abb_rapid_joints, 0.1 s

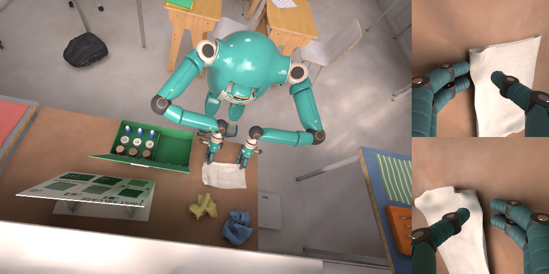R joints 88 51 -82 121 42 -83 -82, 475 -98 25, 43 -2 -90, -90 2 -43, 26, tips 0 -22 146, 12 21 146, -12 21 147. L joints 84 50 -77 121 -140 85 92, 473 89 26, 43 -1 -90, 90 -2 43, 26, tips 0 22 145, 12 -21 147, -12 -21 146. Torso joints 391. Base. Camera 846 -265 1028, -45 12 -89, -11 98 18
T_ROB_R: MoveAbsJ [88.2,50.7,-81.6,121.0,41.5,-83.0,-82.3], vmax, fine, tool0;
T_ROB_R: g_MoveTo 25.7;
T_ROB_R: Set_thumb [0.0,-21.9,145.6];
T_ROB_R: Set_index [11.5,21.3,146.3];
T_ROB_R: Set_middle [-11.5,20.6,146.6];
T_ROB_L: MoveAbsJ [84.1,49.5,-76.6,121.1,-139.9,84.7,92.4], vmax, fine, tool0;
T_ROB_L: g_MoveTo 25.9;
T_ROB_L: Set_thumb [0.0,21.9,145.3];
T_ROB_L: Set_index [11.5,-21.2,146.6];
T_ROB_L: Set_middle [-11.5,-20.9,146.3];
Set_torso [391.0];
Set_base [0.0,0.0,0.0];

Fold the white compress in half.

T_ROB_R: MoveAbsJ [88.3,50.9,-81.4,121.9,41.7,-83.6,-81.9], vmax, fine, tool0;
T_ROB_R: g_MoveTo 34.1;
T_ROB_R: Set_thumb [0.0,-28.9,145.6];
T_ROB_R: Set_index [11.5,27.3,146.3];
T_ROB_R: Set_middle [-11.5,27.6,146.6];
T_ROB_L: MoveAbsJ [84.2,49.6,-76.5,121.7,-139.8,85.1,92.7], vmax, fine, tool0;
T_ROB_L: g_MoveTo 34.5;
T_ROB_L: Set_thumb [0.0,28.9,145.3];
T_ROB_L: Set_index [11.5,-28.2,146.6];
T_ROB_L: Set_middle [-11.5,-28.0,146.3];
Set_base [0.0,-0.1,0.0];
